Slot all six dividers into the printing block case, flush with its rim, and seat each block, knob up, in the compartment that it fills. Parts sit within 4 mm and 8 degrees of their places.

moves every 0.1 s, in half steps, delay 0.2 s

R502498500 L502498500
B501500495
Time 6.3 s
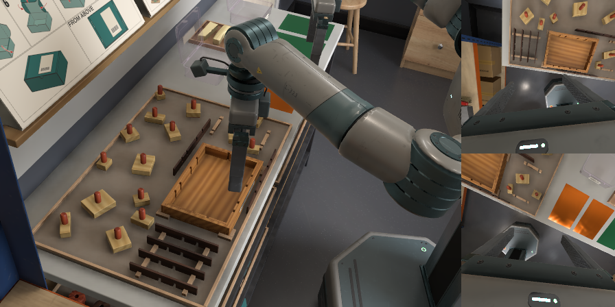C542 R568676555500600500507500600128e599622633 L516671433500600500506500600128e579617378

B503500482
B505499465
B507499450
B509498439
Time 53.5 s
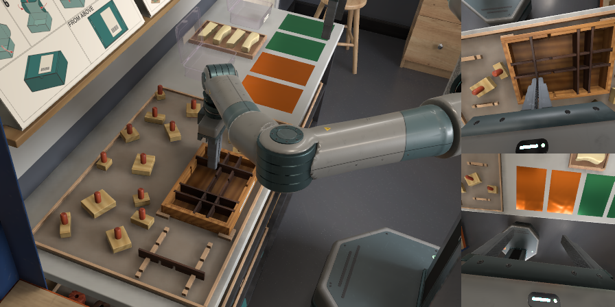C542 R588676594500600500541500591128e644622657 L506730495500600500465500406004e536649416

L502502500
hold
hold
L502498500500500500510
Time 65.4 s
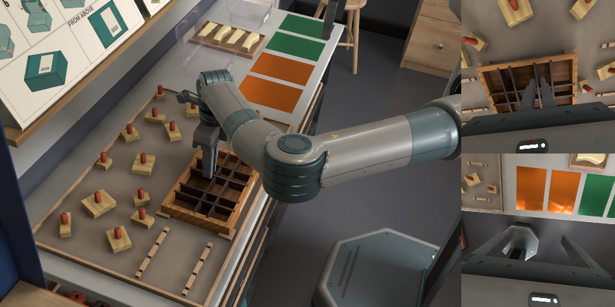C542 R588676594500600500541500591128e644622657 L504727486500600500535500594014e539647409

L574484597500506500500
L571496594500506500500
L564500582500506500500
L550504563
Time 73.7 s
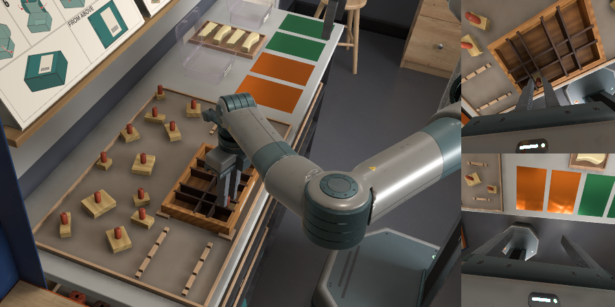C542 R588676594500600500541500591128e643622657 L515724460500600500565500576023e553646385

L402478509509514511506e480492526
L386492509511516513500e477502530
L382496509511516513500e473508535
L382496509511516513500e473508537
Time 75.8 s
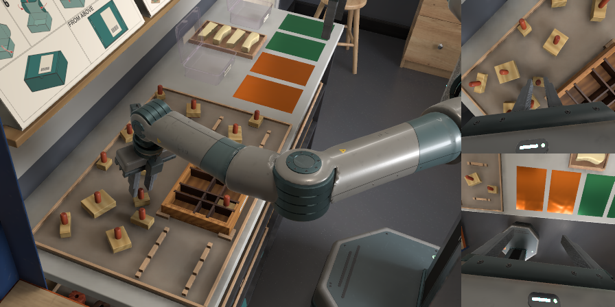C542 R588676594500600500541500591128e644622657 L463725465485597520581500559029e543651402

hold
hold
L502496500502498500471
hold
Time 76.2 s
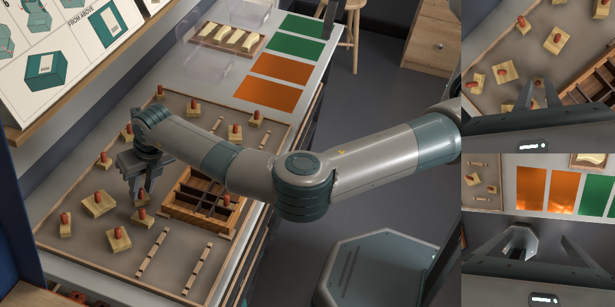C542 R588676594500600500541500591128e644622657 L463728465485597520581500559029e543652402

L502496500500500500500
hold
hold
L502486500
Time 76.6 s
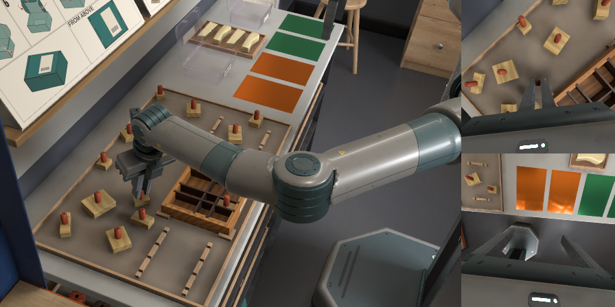C542 R588676594500600500541500591128e644622657 L463728465485597521580500560013e543652402

L504474500e498484502
L510454499500494500500
L518440498500488500500
L532436495500476500500
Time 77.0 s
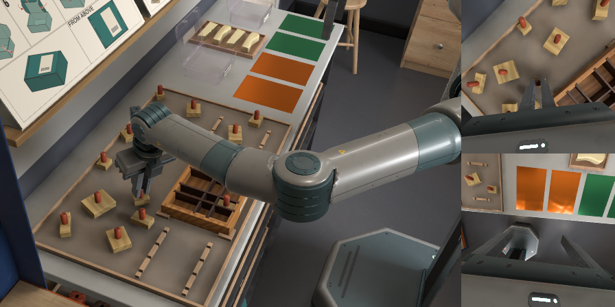C542 R588676594500600500541500591128e644622657 L462726465485597521581500559013e543651402

L545442490500466500500
L559456486500460500500
L567468486500458500500
L573482485502456500500
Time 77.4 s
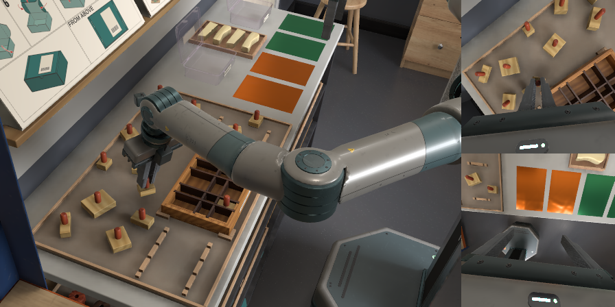C542 R588676594500600500541500591128e644622657 L467716464482597518572500569013e545645397

L575490483502456498500
L575496483502456498500e527492465
L575498483500456498500
L575502483500456498500
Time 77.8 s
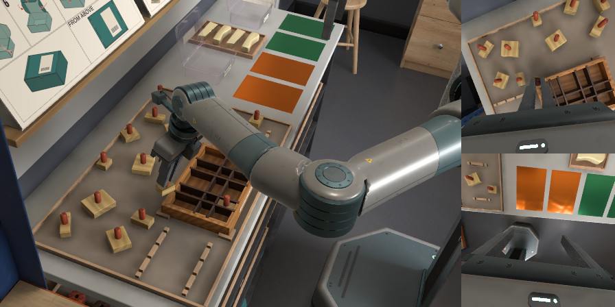C542 R588676594500600500541500591128e644622657 L478712461477596514554501584013e551644388

L575504483500456500500
L571512485500458500500
L565520486500460500500
L545524490500472498500
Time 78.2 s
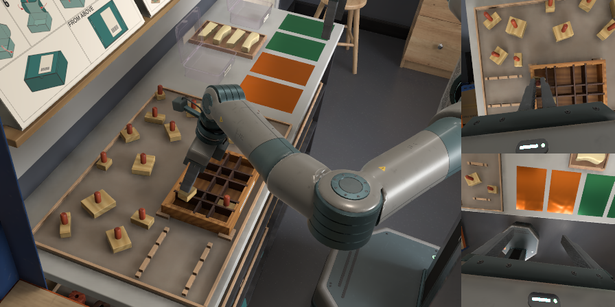C542 R588676594500600500541500591128e644622657 L491713458475596508529500596013e556643381

L526524496
L510516501
L504508502
hold
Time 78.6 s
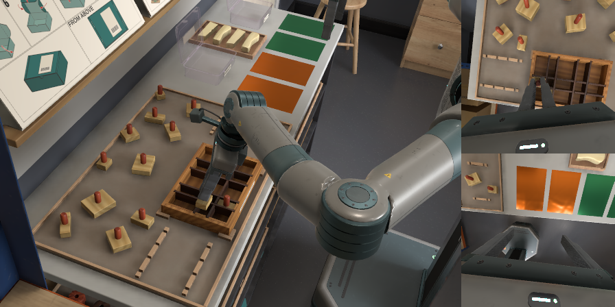C542 R588676594500600500541500591128e643622657 L501717455474597502507500600013e558645379

hold
hold
hold
hold
L502500500
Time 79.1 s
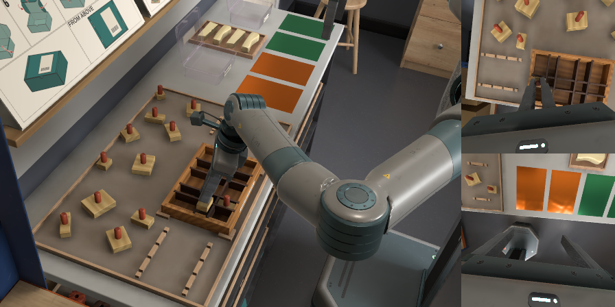C542 R588676594500600500541500591128e643622657 L501718455474597502507500600013e558645379

L502502500
L502506500
L502510500
L502518500
L502522500
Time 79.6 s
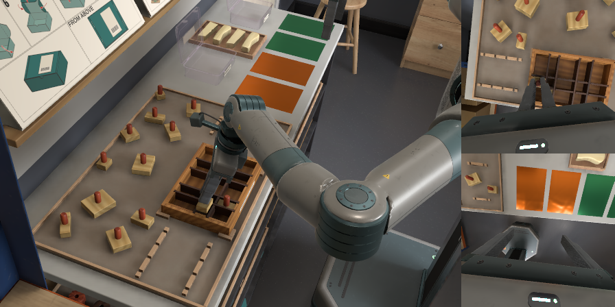C542 R588676594500600500541500591128e643622657 L501719455474597502507500600013e558645379

L502526500
L502526502
L502520502
L502512502
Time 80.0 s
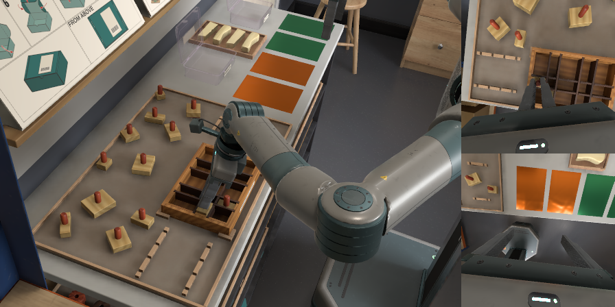C542 R588676594500600500541500591128e643622657 L501724455474597502507500600013e558647379

hold
hold
hold
L502500500500500500510
hold
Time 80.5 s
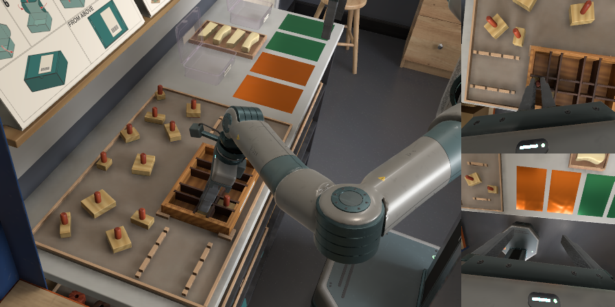C542 R588676594500600500541500591128e643622657 L501726455474597502507500600013e558648380

L502498500
hold
L502492500
L502484500
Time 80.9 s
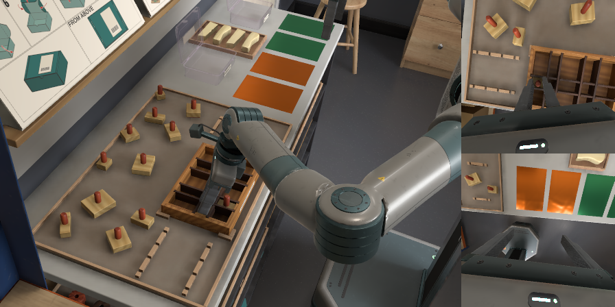C542 R588676594500600500541500591128e643622657 L501726455474597502507500600023e558648380

L502468500e498482500
L500448500e500480500
L480442496500500496500e491480509
L445454489499502488500e476486526
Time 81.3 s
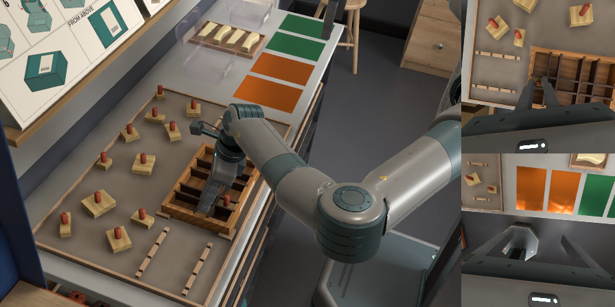C542 R588676594500600500541500591128e643622657 L501723455474597502507500600023e558647379

Re498500498 L414472484498506482506e460488546
L398486480498508478500e452490561
L393494478498508478500
L395500478498508478500
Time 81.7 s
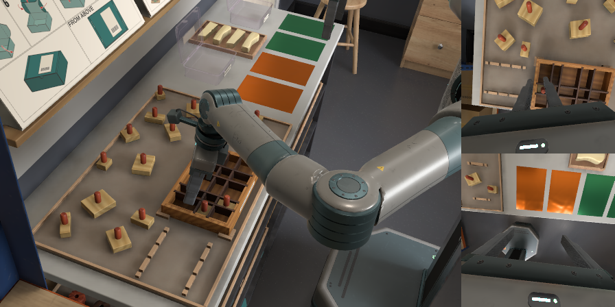C542 R588676594500600500541500591128e643622657 L493716453480598502508500600030e555644383

L406508481496506482500
L422522483496506484500
L445528487497504488500
L469528493
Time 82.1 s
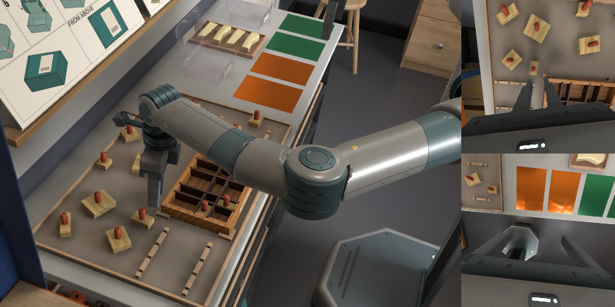C542 R588676594500600500541500591128e644622657 L472717449496600501514499599029e545643397

L488520497
hold
hold
L502498500
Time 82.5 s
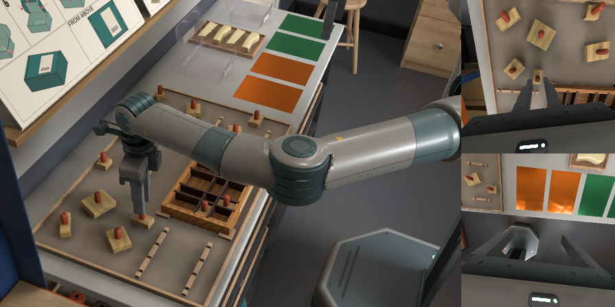C542 R588676594500600500541500591128e644622657 L466722448501600501515499599029e540646406

hold
hold
L502510500
L502520500
L502530500
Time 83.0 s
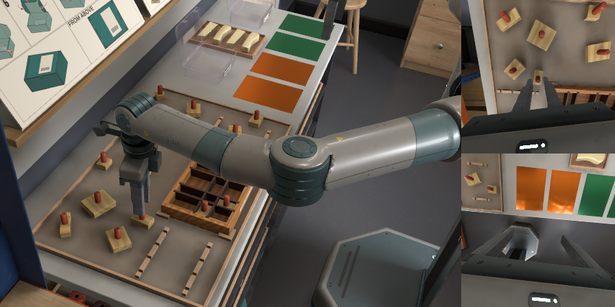C542 R588676594500600500541500591128e644622657 L466722448500600500515500599029e540646406

L502530502
L504522502
L502512502
hold
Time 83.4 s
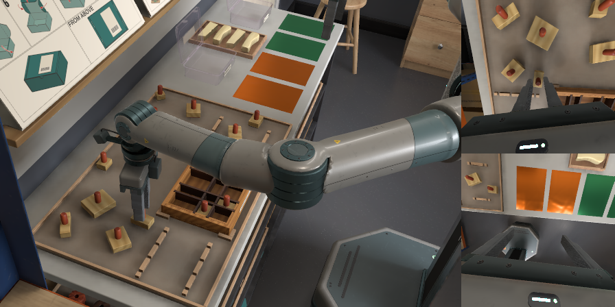C542 R588676594500600500541500591128e644622657 L466728448500600500515500599029e540649407

hold
hold
L504498500500500500471
hold
hold
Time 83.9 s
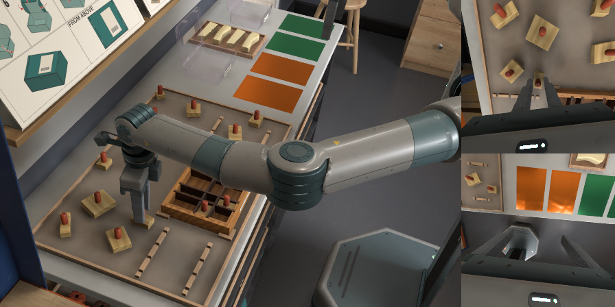C542 R588676594500600500541500591128e644622657 L466729448500600500515500599029e540650407

hold
L502494500
L502486502
L504470504500502500500
L511446511500512500500e500472500
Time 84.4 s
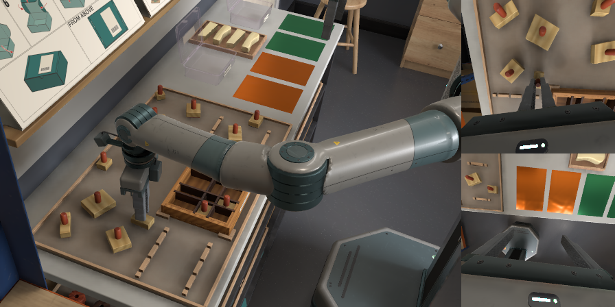C542 R588676594500600500541500591128e644622657 L466729448500600500515500599013e540650407

L524426520500524500500
L548424544498544500500
L571438566498562500500
L588462584500572500500
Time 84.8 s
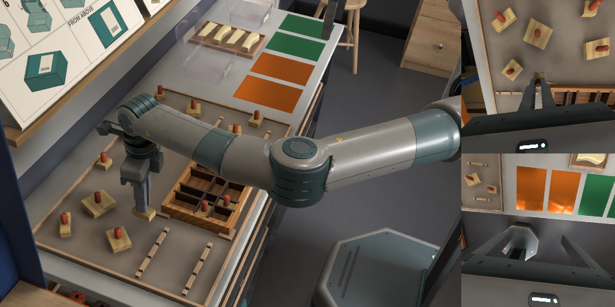C542 R588676594500600500541500591128e644622657 L467721450500600500522500598013e541645406

L595482591500576498500e500492500
Re496506500 L600494595500578498500e497494508
L600498597500578498500e492498517
L602500595500578498500e490500521
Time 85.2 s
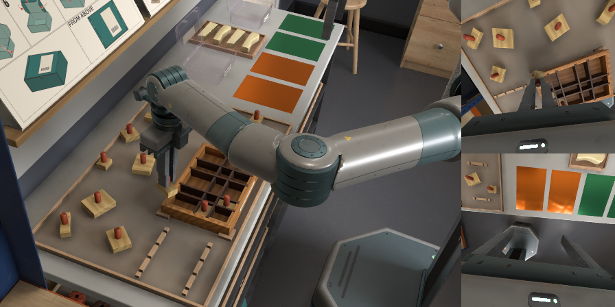C542 R588676594500600500541500591128e644622657 L481713463499600500559501581013e542642402

L600498595500578498500e485498532
L600500595500578498500
L598502595500576498500
L589512586502570498500
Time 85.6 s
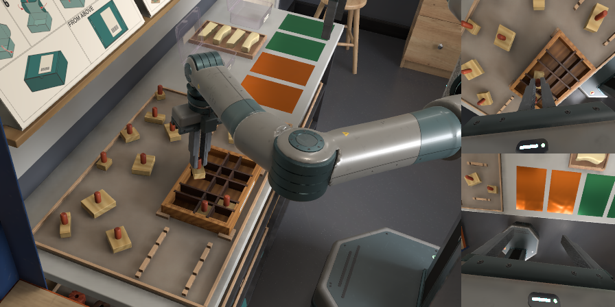C542 R588676594500600500541500591128e643622657 L499713480499600500590501544013e541641405

L575520571502560498500
L551526545502540498500
L528526523
L511518507500506500500
